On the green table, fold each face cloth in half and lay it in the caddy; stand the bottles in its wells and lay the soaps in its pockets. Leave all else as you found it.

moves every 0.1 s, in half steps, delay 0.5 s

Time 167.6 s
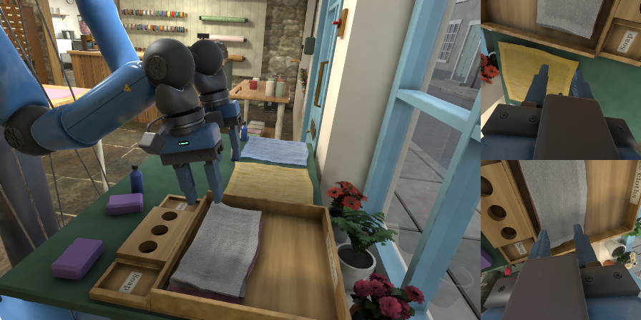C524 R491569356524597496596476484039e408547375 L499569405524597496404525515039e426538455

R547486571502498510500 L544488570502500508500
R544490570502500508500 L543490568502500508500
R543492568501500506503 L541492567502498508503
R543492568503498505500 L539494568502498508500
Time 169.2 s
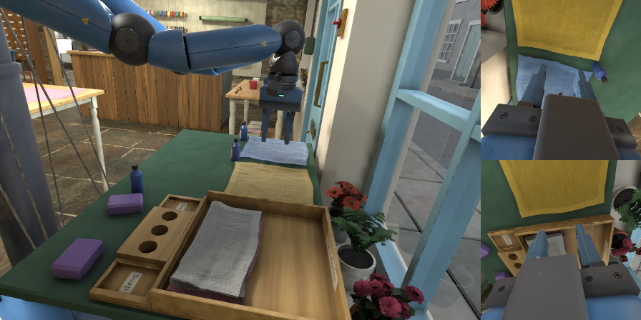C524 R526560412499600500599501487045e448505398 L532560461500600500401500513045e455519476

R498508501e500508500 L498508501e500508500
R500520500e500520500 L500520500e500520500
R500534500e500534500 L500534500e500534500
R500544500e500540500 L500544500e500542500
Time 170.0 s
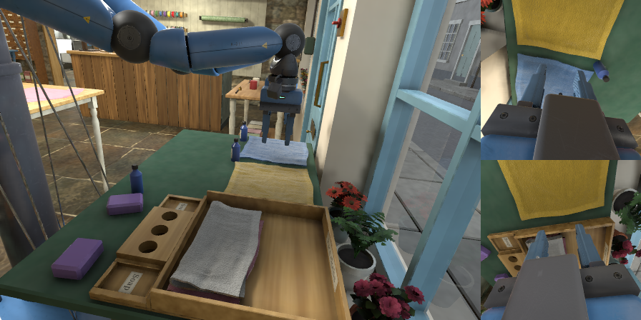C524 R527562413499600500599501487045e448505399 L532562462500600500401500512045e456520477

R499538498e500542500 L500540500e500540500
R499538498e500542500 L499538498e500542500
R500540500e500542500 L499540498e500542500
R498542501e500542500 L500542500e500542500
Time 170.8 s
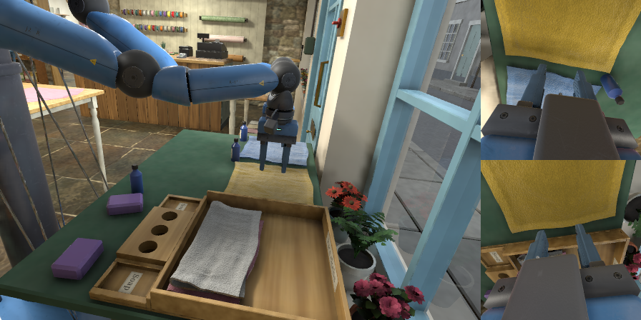C524 R527581413499600500599501487045e448523399 L533581461500600500401500512045e456538477

hold
hold
hold
hold
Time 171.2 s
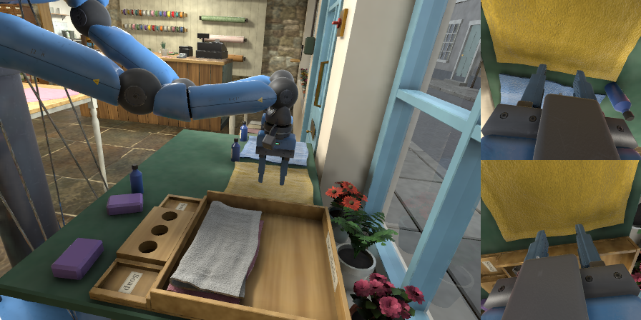C524 R527590413499600500599501487045e448532399 L532590461500600500401500512045e456547477

R499506498 L500506500
R497512499 L499512498
R497518499 L499518498
R499524498 L499524498
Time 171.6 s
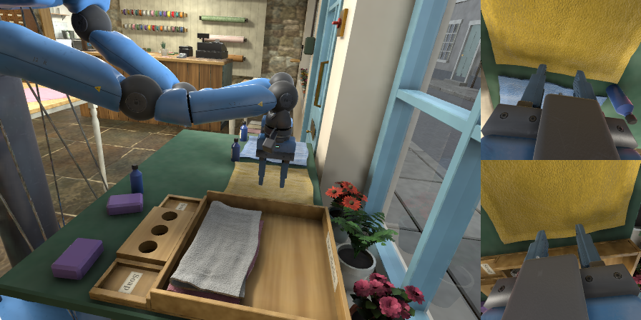C524 R527591413500600500599501487045e448535399 L533591461500600500401500512045e456549476

R498528496 L499528498
R498528496 L498530496
R498528496 L498528496
R498526496499498498500 L499526498
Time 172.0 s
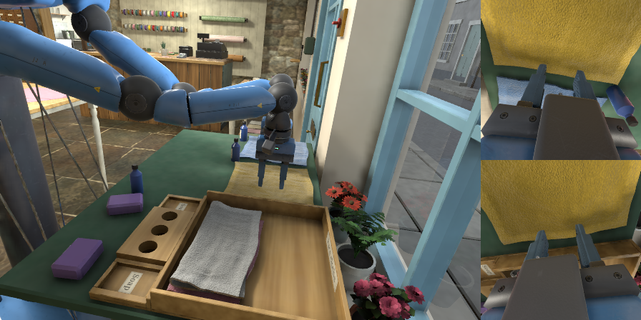C524 R527592413499600500599501487045e448535399 L533593461500600500401500512045e456549476

R497522499 L499520498500502500500
R498514501 L499514498
R498506501500500500497 L499506498499500498497
hold
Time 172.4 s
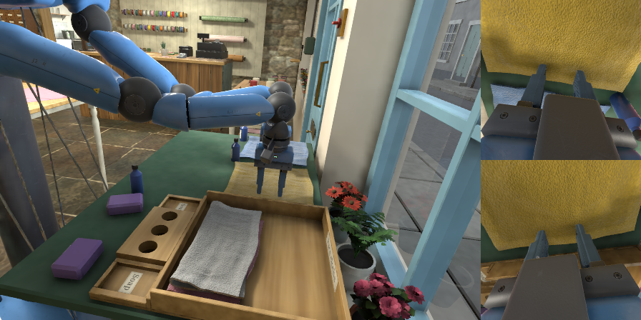C524 R526598412499600500599501487045e448536398 L532598461500600500401500512045e455550476

R500506500
R498506501501500502496
hold
R500504500 L500506500
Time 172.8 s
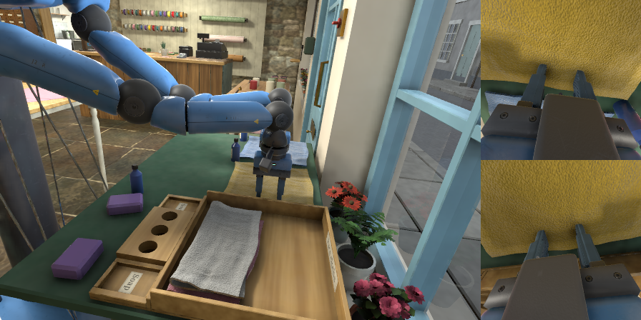C524 R526602412500600500599500488045e448537398 L532602461500600500401500513045e455551476

hold
hold
R500504500500500500493 L500506500501500502493
hold
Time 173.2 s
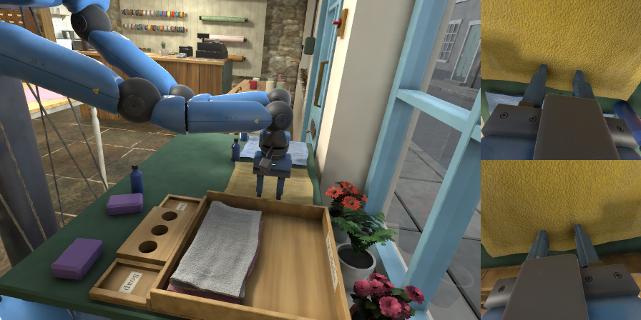C524 R526603412500600500599500488042e448536398 L532602461501600500401501513042e454551476

R500506500500500500493
L500506500500500500504
R500504500500500500493 L500506500500500500504
L500506500500500500504
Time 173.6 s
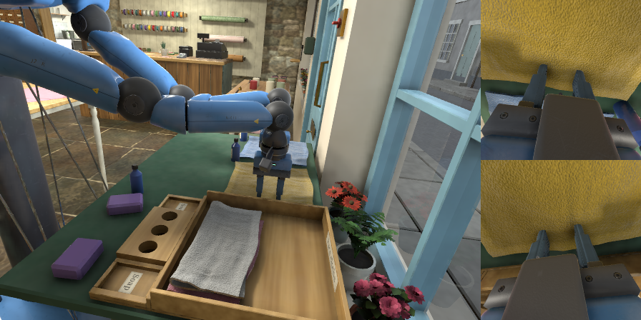C524 R526603412500600500599500488042e448536398 L532602461501600500401501513042e454551476

R499506498501500502493
hold
R499506498498500501493
L498506501498500501504
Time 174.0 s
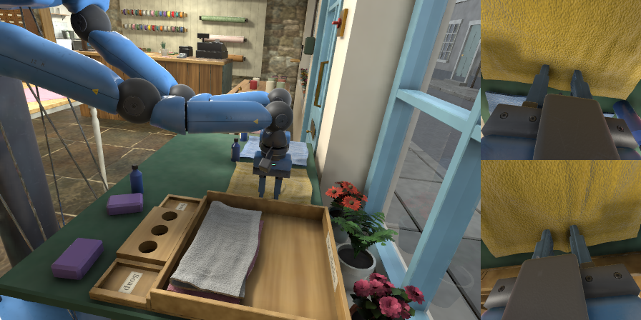C524 R526603412500600500599500488029e448536398 L532602460500600500401500513036e454551476

R498506501500500500496
L498506501501500502504
R497506499501500502497
L500506500501500502504
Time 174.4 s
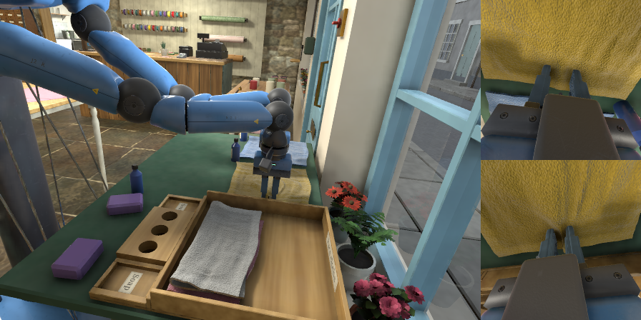C524 R526602412500600501599500488017e448536398 L532602460501600500401501513031e454551476

hold
L498506501500500500504
hold
R497506499499500503504 L498506501500500500504
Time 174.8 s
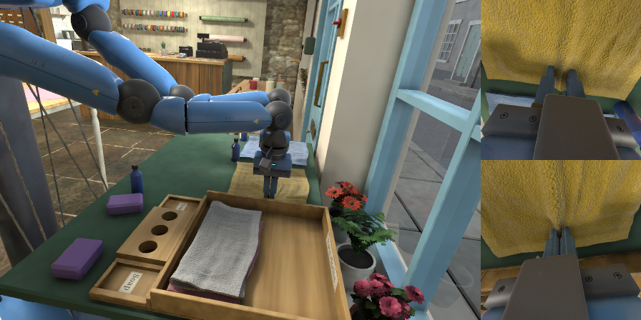C524 R526603412501600500599499488005e447537398 L532602460500600500401500513021e454551476

hold
L500506500501500502504
hold
L500506500500500500504
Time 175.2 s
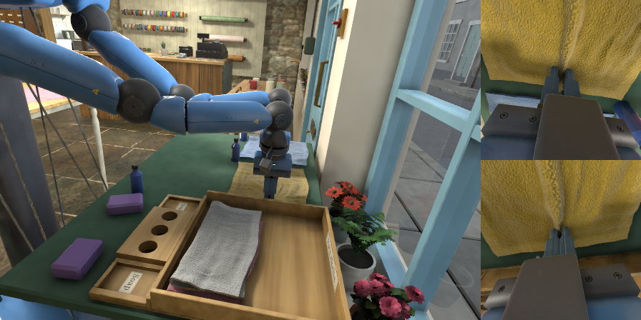C524 R526603412501600501599499488005e448536398 L533602460500600500401500513011e454551476

hold
hold
R497502499500500500500 L500502500
R497498499499500498500 L500498500499500498500
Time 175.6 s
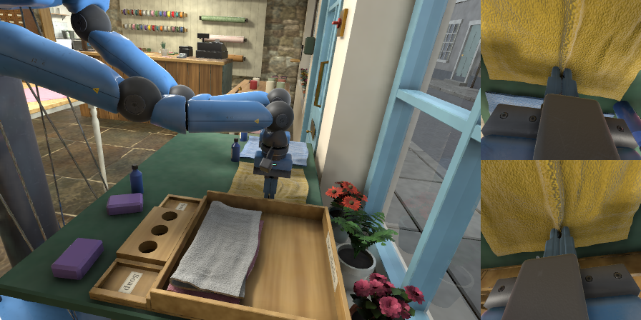C524 R526602412500600500599500488005e448536398 L532602460500600500401500513005e454551476

R500488500497500495500 L501490502499500494500
R502478499498500492500 L503478501498500492500
R502468499498500487500 L502466499498500487500
R504460498498500486500 L502460499498500486500
